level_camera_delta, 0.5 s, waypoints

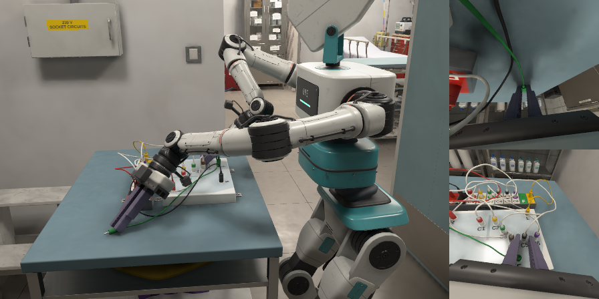R -68 469 1277, -70 70 14, 18 -2 98, 22. L -277 504 897, -58 67 -46, 62 0 -78, 13. Base. Camera 523, 0 32 95, 100 2 0

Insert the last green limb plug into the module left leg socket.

R503487499500500499501 L500488500500500500487 B500500500
